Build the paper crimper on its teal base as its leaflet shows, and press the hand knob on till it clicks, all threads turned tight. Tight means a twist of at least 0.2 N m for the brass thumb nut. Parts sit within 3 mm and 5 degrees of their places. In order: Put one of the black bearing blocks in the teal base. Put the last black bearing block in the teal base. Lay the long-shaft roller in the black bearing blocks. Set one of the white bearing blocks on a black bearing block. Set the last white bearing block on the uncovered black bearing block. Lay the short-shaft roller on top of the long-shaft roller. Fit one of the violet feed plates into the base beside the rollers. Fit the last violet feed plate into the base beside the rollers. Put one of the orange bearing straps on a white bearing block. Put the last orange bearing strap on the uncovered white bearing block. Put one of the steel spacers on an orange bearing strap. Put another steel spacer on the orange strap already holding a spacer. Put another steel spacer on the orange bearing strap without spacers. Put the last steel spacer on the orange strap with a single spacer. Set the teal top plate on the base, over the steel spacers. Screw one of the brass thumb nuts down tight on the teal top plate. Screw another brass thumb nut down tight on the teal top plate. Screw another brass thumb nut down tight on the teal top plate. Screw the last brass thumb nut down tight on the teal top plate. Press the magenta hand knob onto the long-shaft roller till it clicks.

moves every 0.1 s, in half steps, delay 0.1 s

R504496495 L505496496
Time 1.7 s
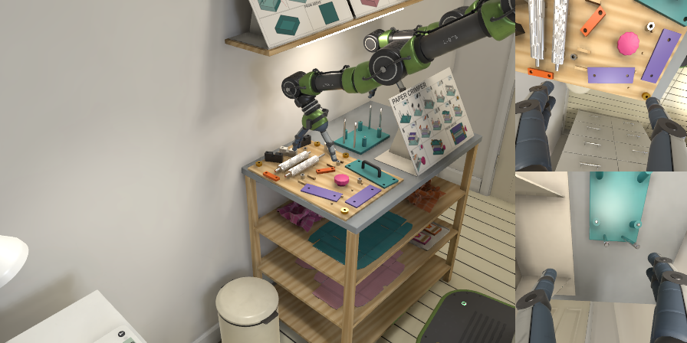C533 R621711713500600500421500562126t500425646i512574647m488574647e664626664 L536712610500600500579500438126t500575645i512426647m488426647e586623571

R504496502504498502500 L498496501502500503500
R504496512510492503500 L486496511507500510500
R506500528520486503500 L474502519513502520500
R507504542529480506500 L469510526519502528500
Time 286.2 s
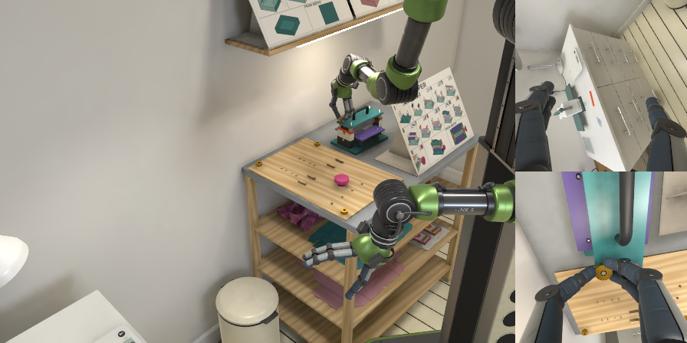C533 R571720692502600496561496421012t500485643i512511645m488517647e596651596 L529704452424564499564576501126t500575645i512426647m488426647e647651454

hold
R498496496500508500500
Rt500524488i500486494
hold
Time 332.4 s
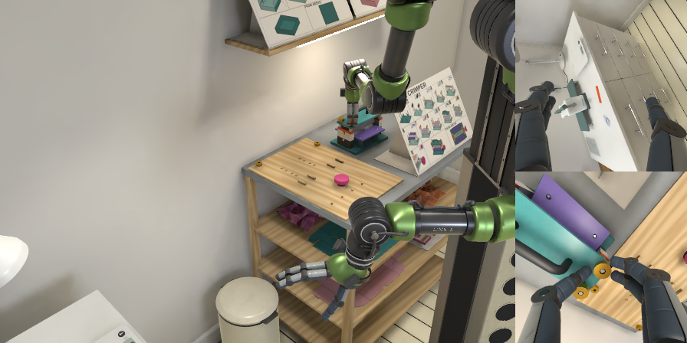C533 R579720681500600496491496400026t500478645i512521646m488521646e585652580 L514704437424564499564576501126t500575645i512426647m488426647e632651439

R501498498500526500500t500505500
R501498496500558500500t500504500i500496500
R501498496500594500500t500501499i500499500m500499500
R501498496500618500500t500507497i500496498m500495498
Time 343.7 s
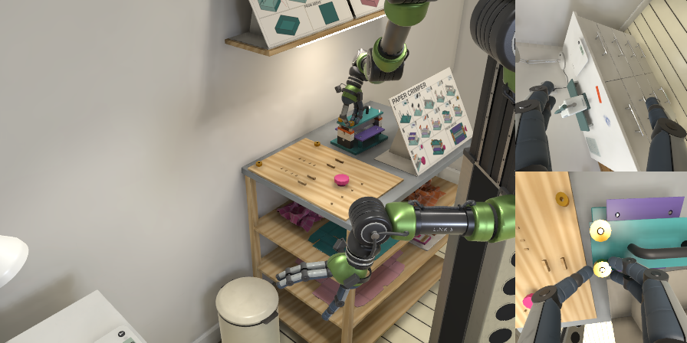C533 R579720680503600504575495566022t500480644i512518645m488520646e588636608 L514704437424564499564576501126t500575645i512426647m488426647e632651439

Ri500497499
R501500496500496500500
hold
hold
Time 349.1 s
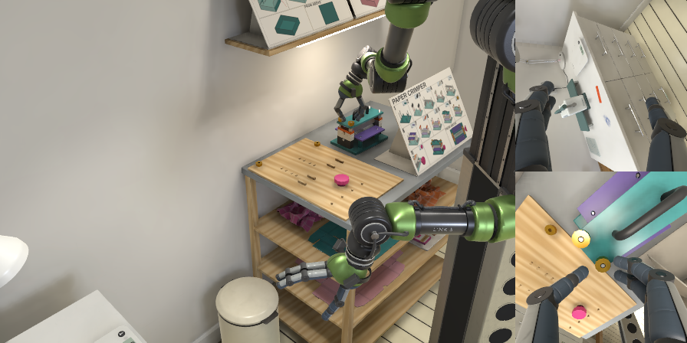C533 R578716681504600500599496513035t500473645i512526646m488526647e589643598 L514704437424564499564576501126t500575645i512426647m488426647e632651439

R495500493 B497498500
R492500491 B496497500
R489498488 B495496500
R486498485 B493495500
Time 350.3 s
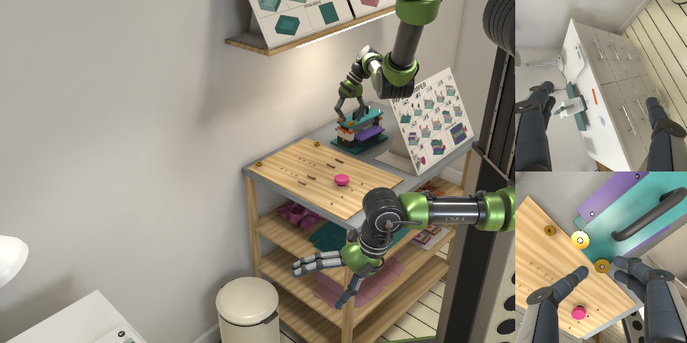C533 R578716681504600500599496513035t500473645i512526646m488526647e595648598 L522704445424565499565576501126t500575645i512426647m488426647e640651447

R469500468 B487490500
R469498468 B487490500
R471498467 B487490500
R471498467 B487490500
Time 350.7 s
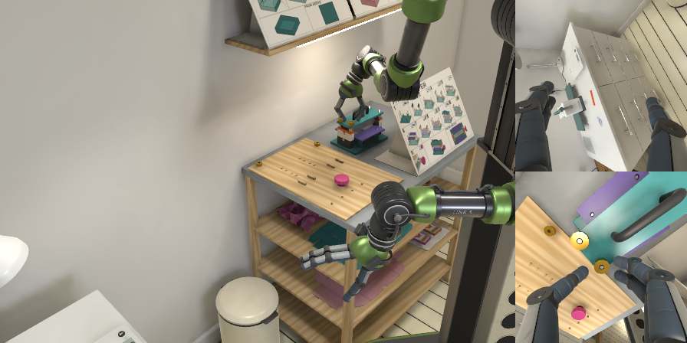C533 R578716681504600500599496513035t500473645i512526646m488526647e599650598 L528704451424564499564576501126t500575645i512426647m488426647e645651452

R469498468 B487490500
R469498468 B487491500
R471498470 B488491500
R472498471 B488491500
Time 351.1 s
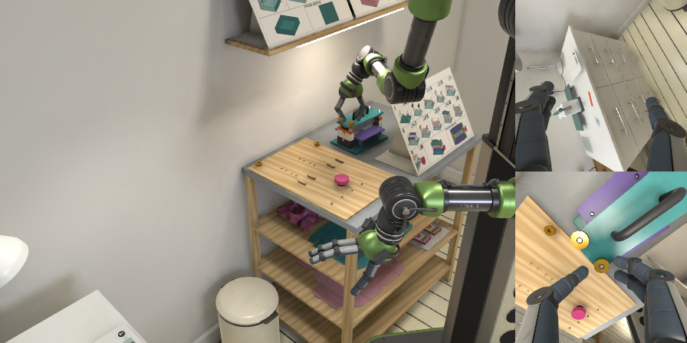C533 R578716681504600500599496513035t500473645i512526646m488526647e603652598 L533704455424564499564576501126t500575645i512426647m488426647e650651457

R474498472 B489492500
R474498475 B490493500
R477498475 B491493500
R480498477 B491493500
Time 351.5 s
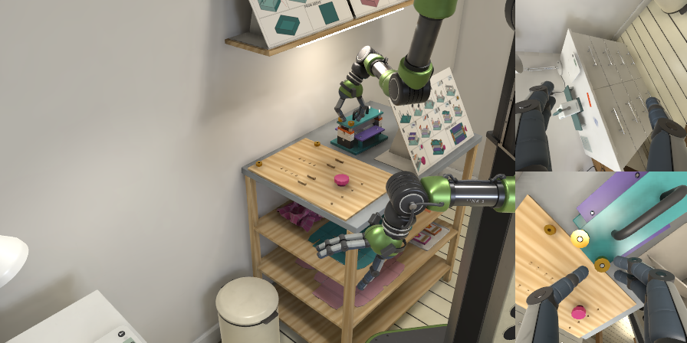C533 R578716680504600500599496513035t500473645i512526646m488526647e606653597 L538704459424564499564576501126t500575645i512426647m488426647e655651461

R481500479 B492494500
R486500483 B494495500
R487498484 B495496500
R489496488 B496497500
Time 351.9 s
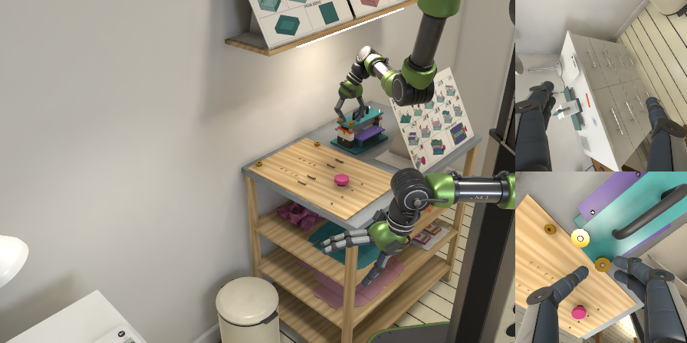C533 R578716680504600500599496513035t500473645i512526646m488526647e609654598 L541704462424564499564576501126t500575645i512426647m488426647e658651464

R491498489 B497498500
hold
hold
hold
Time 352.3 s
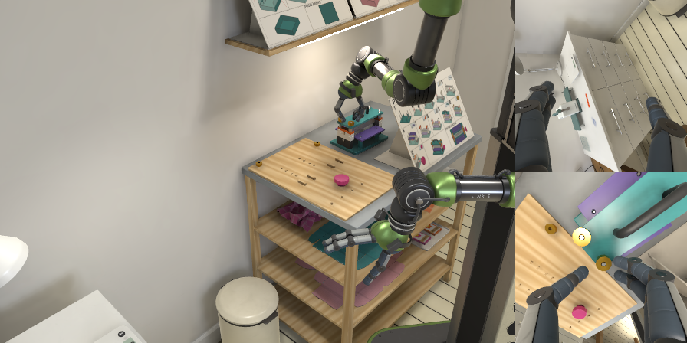C533 R578716680504600500599496513035t500473645i512526646m488526647e610654598 L542704463424564499564576501126t500575645i512426647m488426647e659651465

hold
hold
R501498498
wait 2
R486488498500506500500
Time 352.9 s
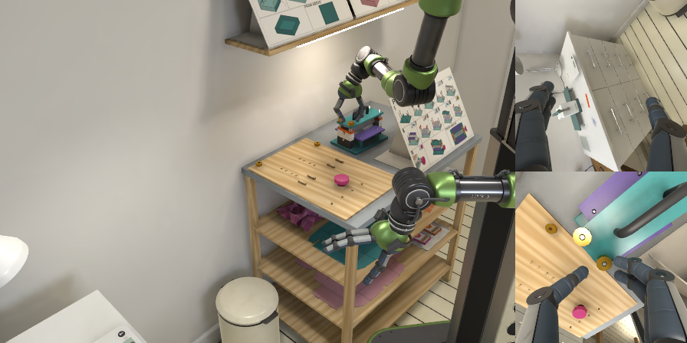C533 R577716680504600500599496513035t500473645i512526646m488526647e610654598 L542704463424564499564576501126t500575645i512426647m488426647e659651465

R469478499502514501500
R439480503502524501500
R414492508502532501500
R399514516500540500500
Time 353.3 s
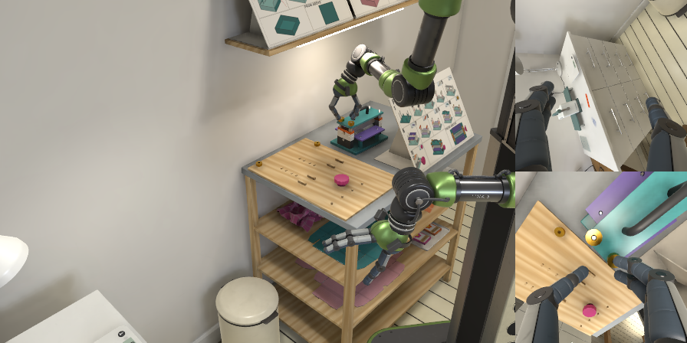C533 R571713680504600500600496504035t500473645i512526646m488526647e609654597 L542704463424564499564576501126t500575645i512426647m488426647e659651465

R395532523500544503500
R406552532502544504500
R420568537503544505500
R443580538503540505500
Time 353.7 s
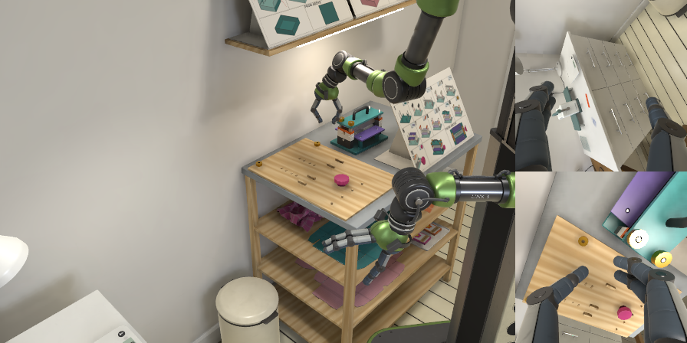C533 R556718684504600498598496483035t500473645i512526646m488526647e604653602 L542704463424565499565576501126t500575645i512426647m488426647e659651465

R463584534503532505500
R480574523503522505500
R492558512
R499534504
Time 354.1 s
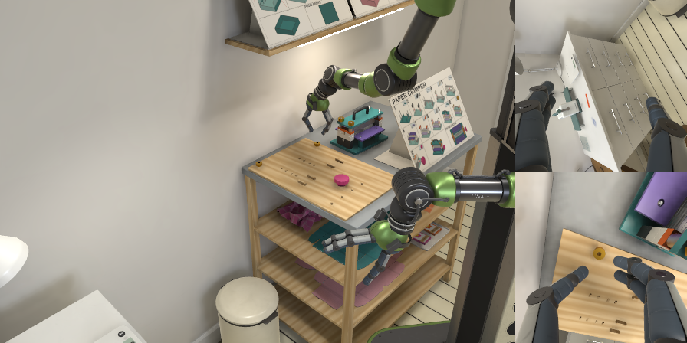C533 R547733690501600499593499463035t500473645i512526646m488526647e598649609 L542704463424565499565576501126t500575645i512426647m488426647e659651465

hold
R503504500
hold
hold
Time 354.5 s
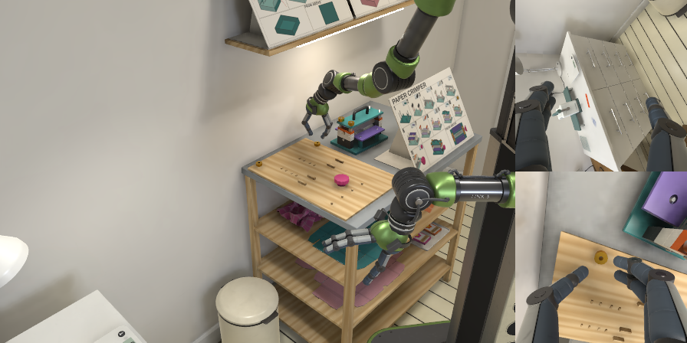C533 R547736690500600500592500462035t500473645i512526646m488526647e597648611 L542704463424565499564576501126t500575645i512426647m488426647e659651465

hold
R501512498
R500526500503502500500
R500538500
R500542503
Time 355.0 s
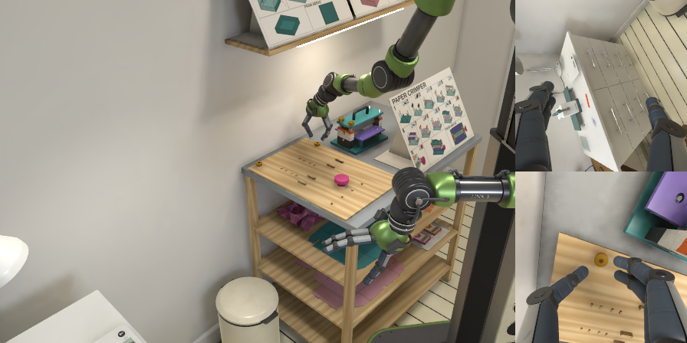C533 R547738691500600500592500461035t500473645i512526646m488526647e597647612 L542704463424565499565576501126t500575645i512426647m488426647e659651465

R502540501
R501534498
R503522497
hold
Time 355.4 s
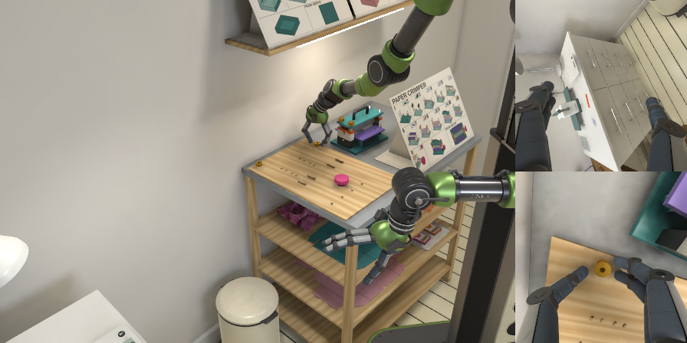C533 R547746691500600501592500461035t500473645i512526646m488526647e595645617 L542704463424565499565576501126t500575645i512426647m488426647e659651465

hold
R501498498
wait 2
Rt500508500i500492500m500491500
Rt500501500i500499500m500499500
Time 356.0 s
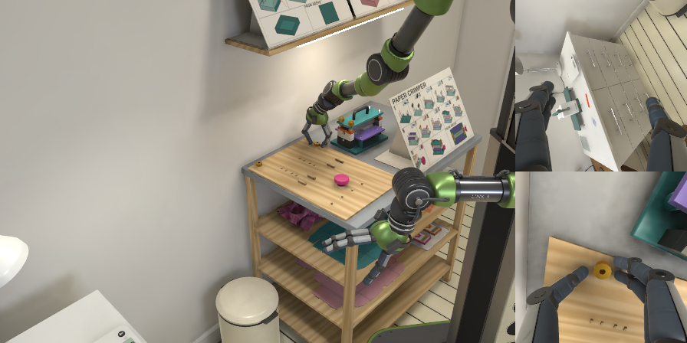C533 R547747691500600501592500461035t500473645i512526646m488526647e594644618 L542704463424565499565576501126t500575645i512426647m488426647e659651465

R501498498500498500500t500504499i500496499m500496499
Rt500504500i500495500m500495500
Rt500504500i500496500m500495500
Rt500503501i500496501
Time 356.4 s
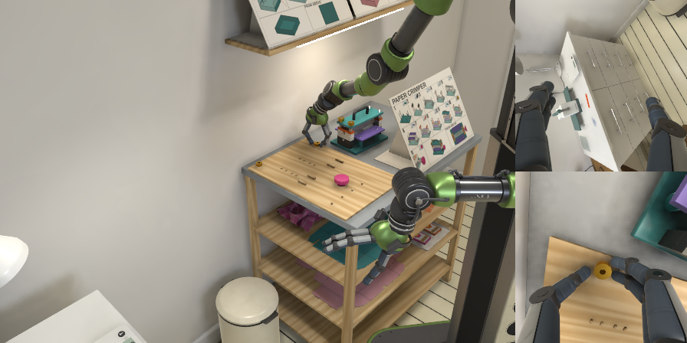C533 R547747691500600501592500461026t500478645i512521646m488521646e594644618 L542704463424565499565576501126t500575645i512426647m488426647e659651465

Rt500504500i500496500m500496500
Rt500501500i500499500m500498500
Rt500504499i500498499m500496499
Rt500504498i500497499m500495498
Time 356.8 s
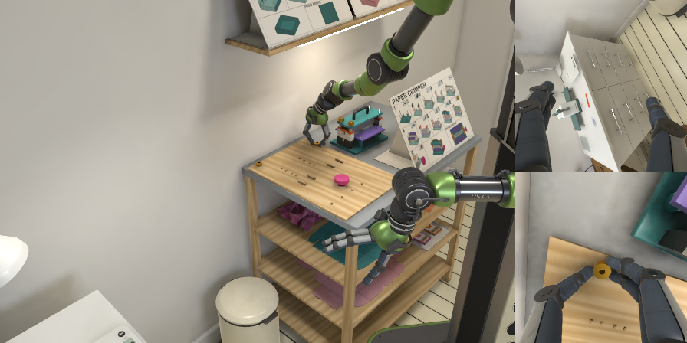C533 R547747691500600501592500462019t500481645i512517647m488518647e594644619 L542704463424565499565576501126t500575645i512426647m488426647e659651465

Rt500506498i500496499m500494498
R501494498
R501478498
R504458501500498500500m500494498
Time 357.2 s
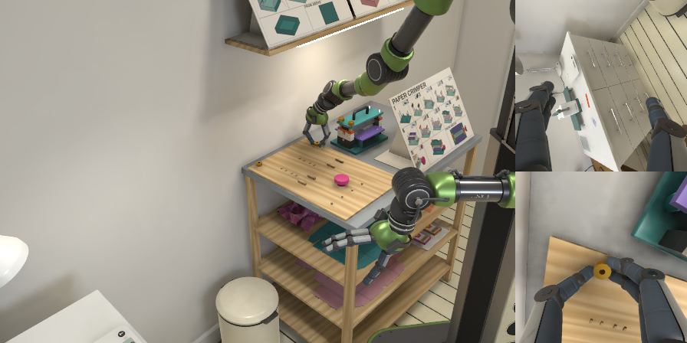C533 R547747691500600501592500462017t500482645i512516646m488517647e594644619 L542704463424565499565576501126t500575645i512426647m488426647e659651465

R509430511501490498500
R517408523503480497500i500496498
R531396537504468495500t500506498m500493498
R548396549504460495500
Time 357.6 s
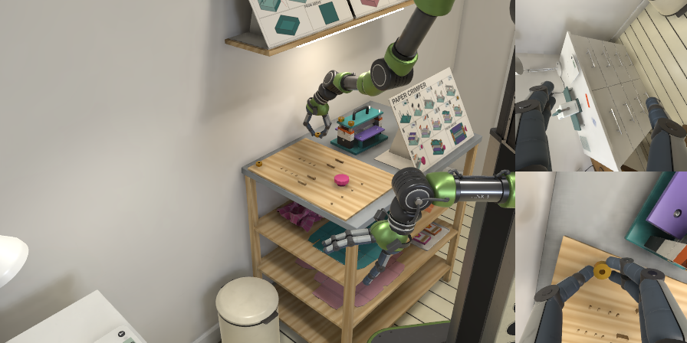C533 R548735694501600502595500468017t500482645i512515646m488517647e597647614 L542704463424565499565576501126t500575645i512426647m488426647e659651465

R569406554505456497500t500507498i500496499m500492498
R589420556505454497500
R606434552505452497500
R618444547505452497500i500495499
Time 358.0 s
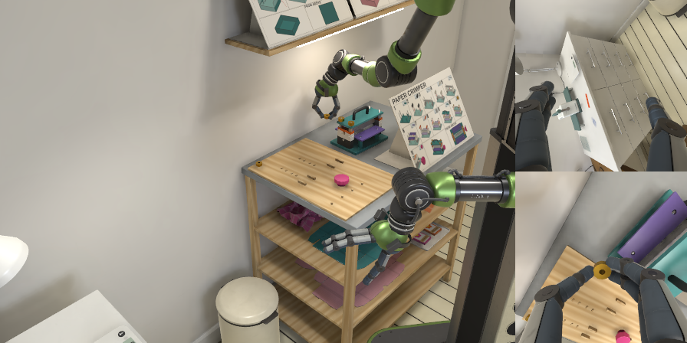C533 R560720703502600506600498493016t500483645i512515646m488516647e601646617 L542704463424565499565576501126t500575645i512426647m488426647e659651465

R626456540504452498500
R630462533503452497500
R631470523500452497500
R629476513498452496500
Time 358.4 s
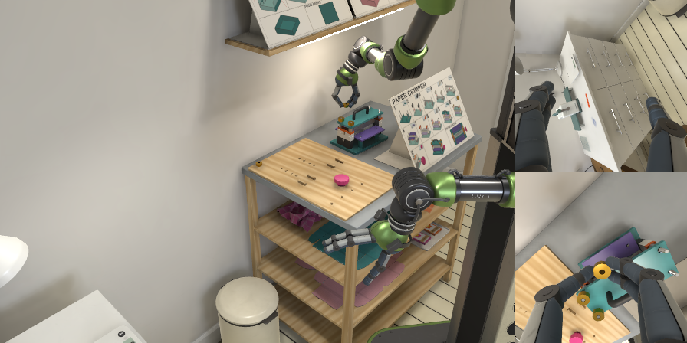C533 R580713710502600509598497521016t500482645i512515646m488516647e607643623 L542704463424564499564576501126t500575645i512426647m488426647e659651465

R622482500495454496500
R614486487493454496500
R602494477491456495500
R587504472491460495500
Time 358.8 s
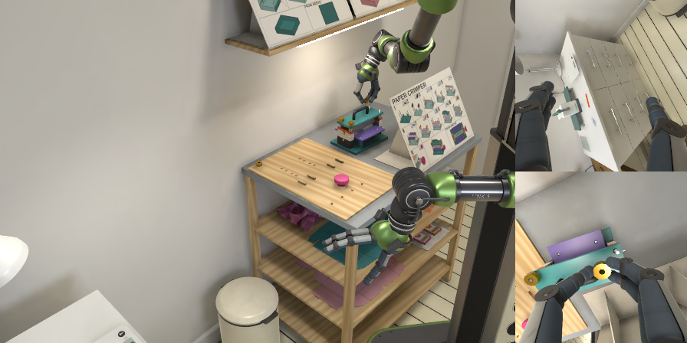C533 R601710710501600507588496547016t500482645i512515646m488516647e614640628 L542704463424564499564576501126t500575645i512426647m488426647e659651465

R563516473491470495500
R540526479493480496500
R519522487
hold
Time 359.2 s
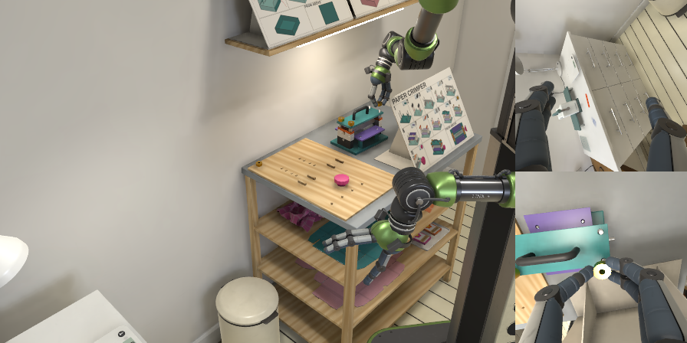C533 R610713706502600503580496560016t500482645i512515646m488516647e618638631 L542704463424564499564576501126t500575645i512426647m488426647e659651465

R503502497
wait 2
R500500500
R500502503498500499500
R502506504
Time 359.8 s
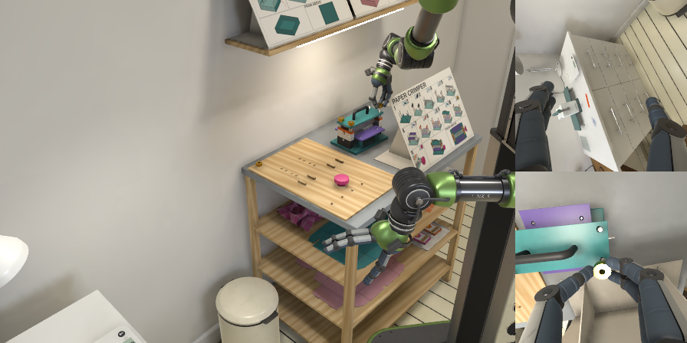C533 R611714706503600503579496562016t500482645i512515646m488516647e619638631 L542704463424564499564576501126t500575645i512426647m488426647e659651465

R502508501
R500510500
R501510498
R501510498
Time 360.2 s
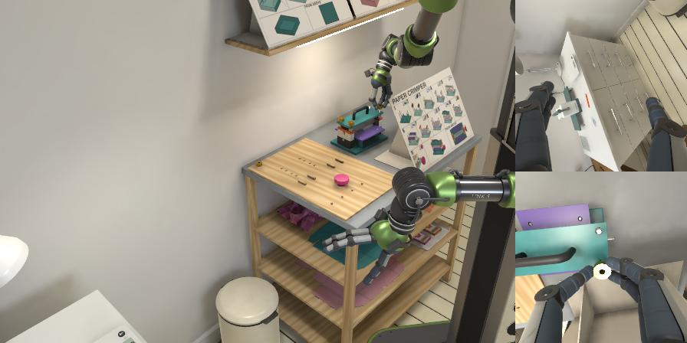C533 R612716707503600502578497562016t500482645i512515646m488516647e619636633 L542704463424564499564576501126t500575645i512426647m488426647e659651465

R501510498
R500512497500502500500
R500512497
R500510497
